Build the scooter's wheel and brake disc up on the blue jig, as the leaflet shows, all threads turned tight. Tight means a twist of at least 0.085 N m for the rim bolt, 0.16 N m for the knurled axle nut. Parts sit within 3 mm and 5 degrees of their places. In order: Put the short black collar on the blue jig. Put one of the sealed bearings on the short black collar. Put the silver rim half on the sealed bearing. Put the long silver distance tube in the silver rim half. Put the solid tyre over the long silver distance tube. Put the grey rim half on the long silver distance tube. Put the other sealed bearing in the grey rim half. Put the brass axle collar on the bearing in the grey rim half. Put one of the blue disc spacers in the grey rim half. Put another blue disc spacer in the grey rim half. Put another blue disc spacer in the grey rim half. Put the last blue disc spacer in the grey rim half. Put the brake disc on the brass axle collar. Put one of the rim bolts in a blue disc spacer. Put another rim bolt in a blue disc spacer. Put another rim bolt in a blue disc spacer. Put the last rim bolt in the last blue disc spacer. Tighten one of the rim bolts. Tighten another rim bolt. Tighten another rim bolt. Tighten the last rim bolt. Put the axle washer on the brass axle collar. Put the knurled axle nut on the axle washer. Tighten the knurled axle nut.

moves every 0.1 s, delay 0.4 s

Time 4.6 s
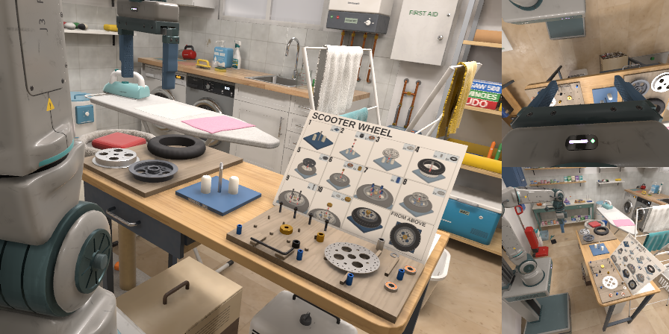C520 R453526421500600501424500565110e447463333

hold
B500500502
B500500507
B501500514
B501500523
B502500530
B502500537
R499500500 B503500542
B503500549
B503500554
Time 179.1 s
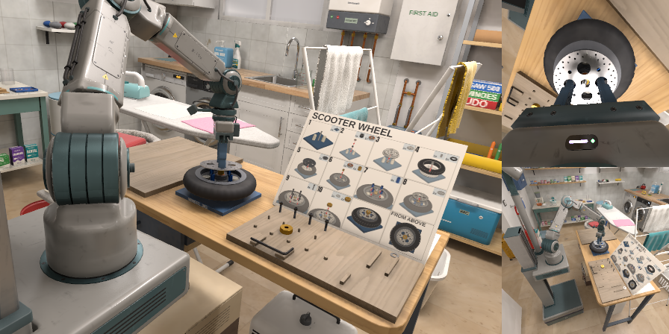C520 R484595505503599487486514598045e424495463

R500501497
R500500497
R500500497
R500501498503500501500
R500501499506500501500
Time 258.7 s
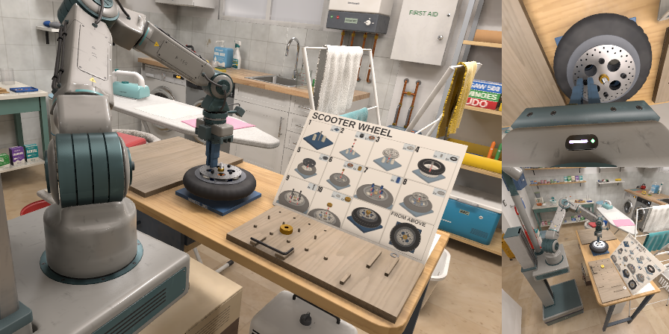C520 R477597510500600500573500431016e412501465

R501493500500454501500
R501491500501441501500
R500491499501439500500
R499495499500439500500e516483488
R498498498500439500500e516485490
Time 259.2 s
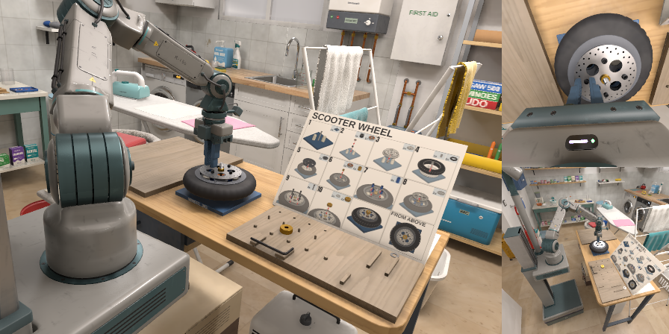C520 R477596510500600500581499442015e413500464

R498500495500439500500
R497499493500439500500
R496499490500439500500
R496500488500440500500
R498500485500440501500
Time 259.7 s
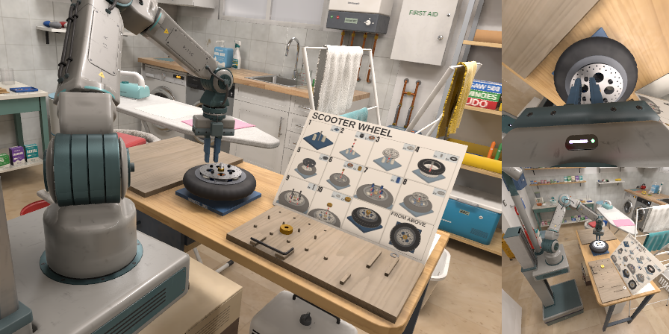C520 R476593510500600500590500543015e422490458

R501500483500439501500
R505500483500439500500
R508500484500439500500e519491486
R512500485500439500500e519493488
R515500487500439500500
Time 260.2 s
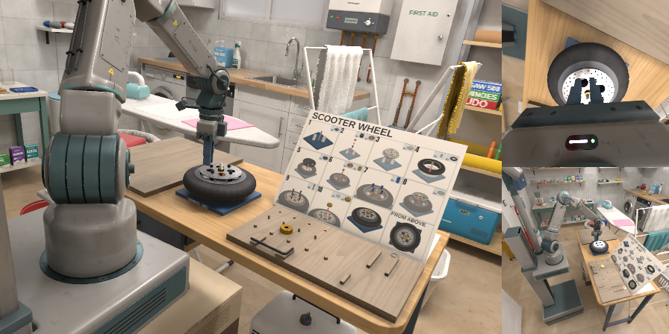C520 R475593505500600500504500600015e432481450

R517499491500439500500
R518500495500440500500
R518500500500440500500
R517500503500439500500
R515500506500439500500
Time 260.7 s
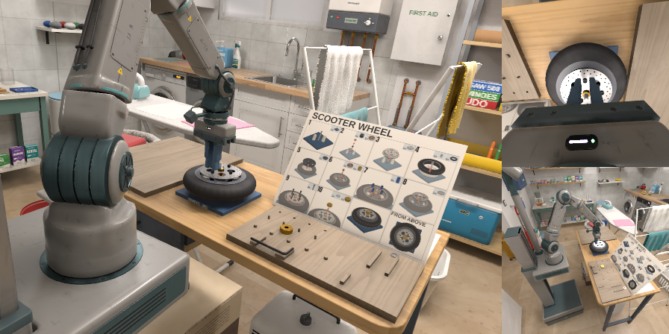C520 R480593497500600501413500549015e443476442

R512500507500439500500
R509500507500439500500e516504500
R506500506500439500500
R504500505500439500500
R503500503500439500500
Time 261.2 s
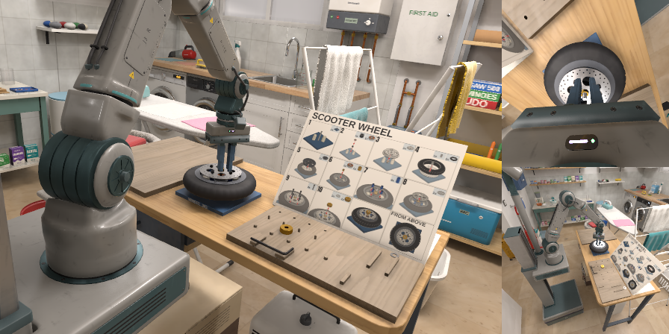C520 R488593497500600500416500446015e455477440

R502500502501440501500
R500501501501440501500
R500502500500439500500
R500502499500443500500
R500501500500463500500e514502494
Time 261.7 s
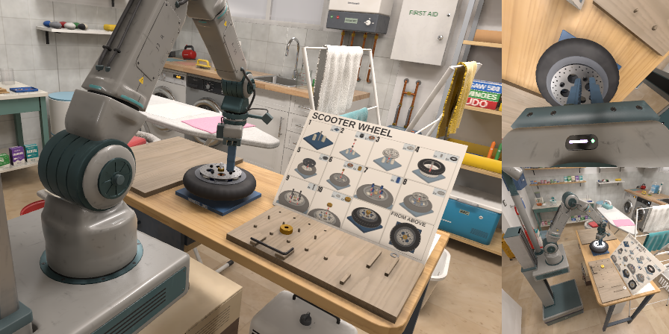C520 R491593500500600500509500400015e464478438

hold
hold
hold
R500505499
R501509499e507504501
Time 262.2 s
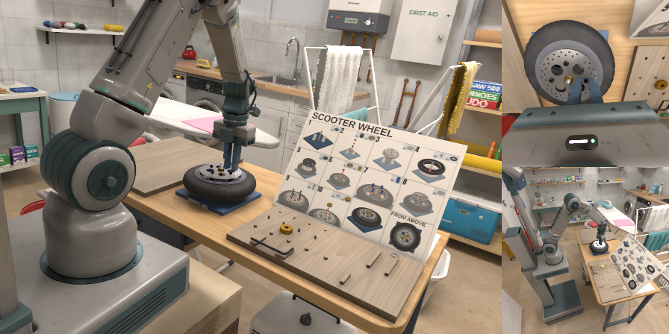C520 R492594500500600500587500450015e472479435

R501508499
R501503500500500500485
hold
hold
hold
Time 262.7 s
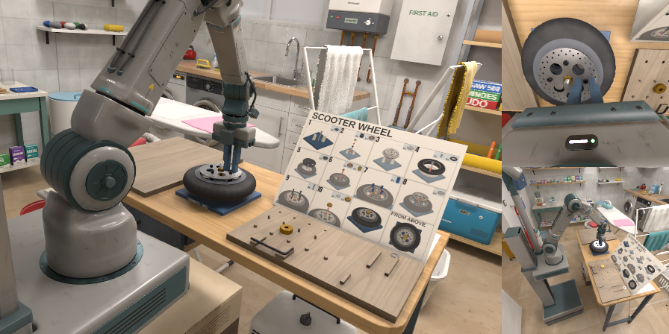C520 R492596500500600500587500451015e474480435

R500499500501504500500
R500499500500523500500
R500500500500545500500
R500500500500556500500
R500500500500559500500
R500500500500559500500
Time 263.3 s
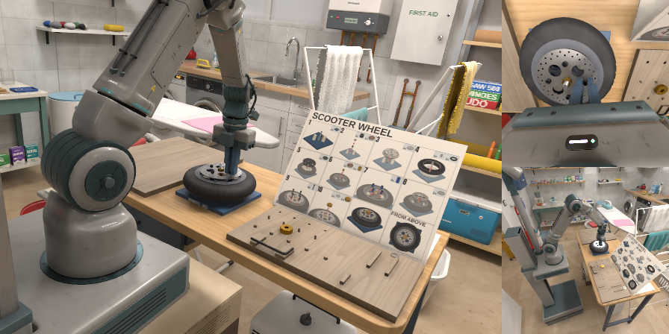C520 R492597500500600500586500450009e474481435

R500500500500559500500
R500500500499559500500
R500500500499559500500e482500510
R500500500499559500500
R500500500500559499500
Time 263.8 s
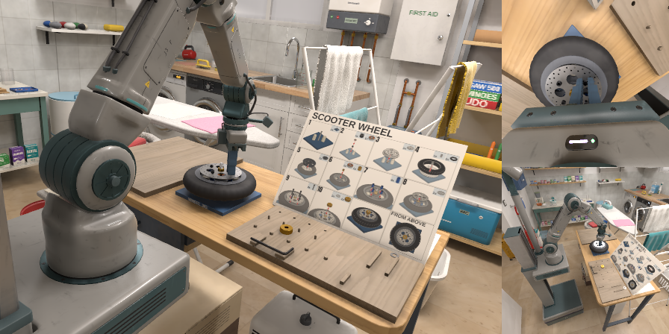C520 R492597500500600500511500401009e468480438

R500500500500559500500
R500500500500559500500
R500500500499559500500
R500500500499559500500
R500500500500559500500
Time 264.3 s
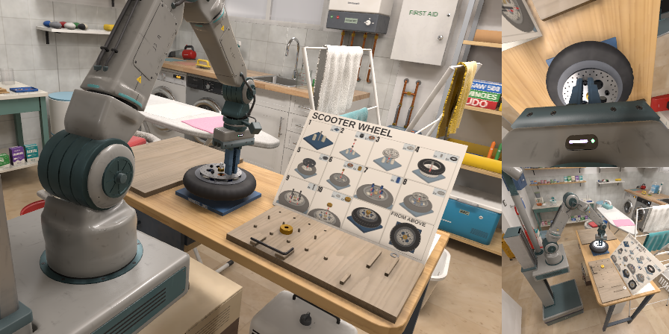C520 R492597500500600500419500441009e460479443

R500500500500559500500
R500500500500559500500e481505511
R500500500499559500500
R500500500499559500500
R500500500500559500500
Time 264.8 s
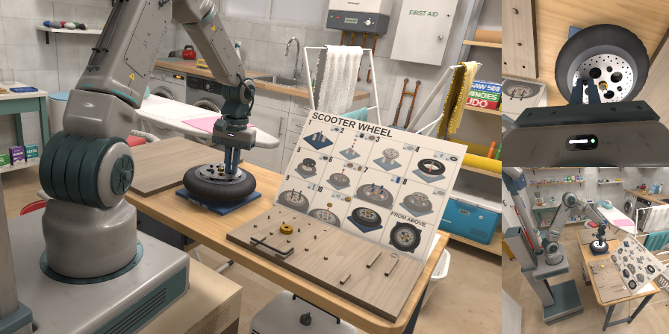C520 R492597500500600500409500542009e452480447

R500500500500559499500
R500500500499559499500
R500500500499559500500
R500500500500559500500
R500500500500559500500e480512512
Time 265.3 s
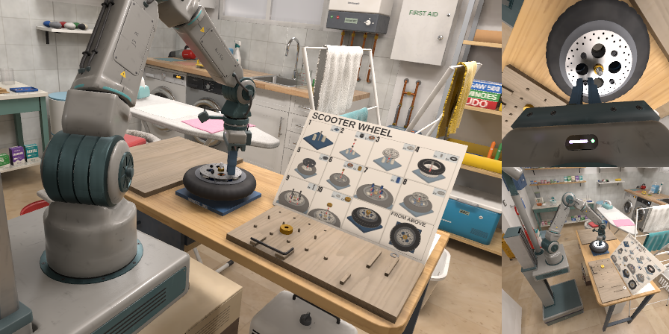C520 R492597500499600500492500600009e444483452

R500500500500559500500
R500500500500559500500
R500500500500559499500
R500500500499559499500
R500500500499559500500
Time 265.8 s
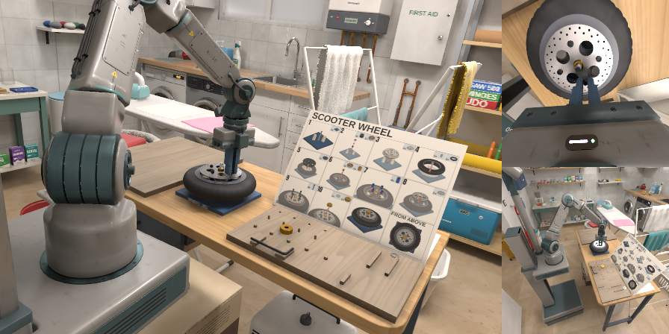C520 R492597500499600500583500556009e434488457

R501500500500559500500e481520514
R501500500500555500500
R500500500500535499500
R500500500499514499500
hold
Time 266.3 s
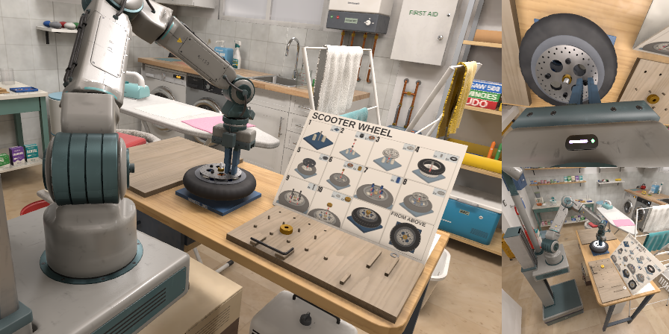C520 R492597500500600500590500456009e425495464

R500500500500500500500
hold
R500500500500500500510
R500500500500500500506
hold
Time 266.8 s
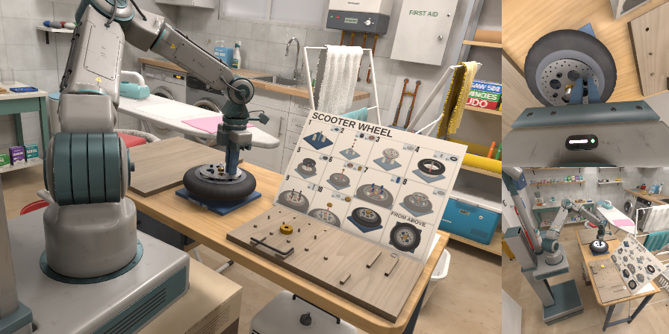C520 R492597500500600500555500416009e420501467

hold
R500500500500496500500
R500500500500476500500
R501499500500455500500
R501499500500443500500
